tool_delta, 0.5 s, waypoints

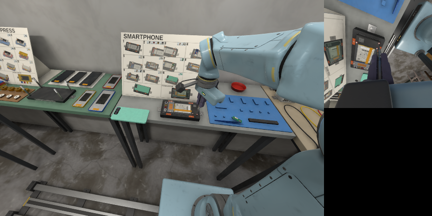R 151 328 350, 1 100 0, 41 0 -91, 7. Base. Head 8 46. Camera 427, 0 72 70, 100 0 0

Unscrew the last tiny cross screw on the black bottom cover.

R497502505501501386493 B500500500
